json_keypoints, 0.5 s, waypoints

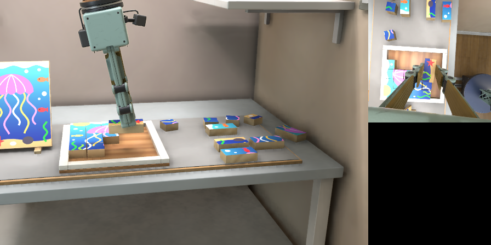R 705 -330 858, 0 -19 -98, -100 7 -1, 38. Base. Camera -298 -250 1164, 93 -20 -31, -20 -98 2
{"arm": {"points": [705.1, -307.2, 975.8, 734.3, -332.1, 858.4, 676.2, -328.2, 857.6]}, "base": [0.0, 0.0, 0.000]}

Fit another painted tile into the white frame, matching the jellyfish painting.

{"arm": {"points": [667.6, -222.2, 956.6, 691.8, -242.5, 838.3, 643.0, -242.8, 838.5]}, "base": [-0.1, 0.1, 0.000]}
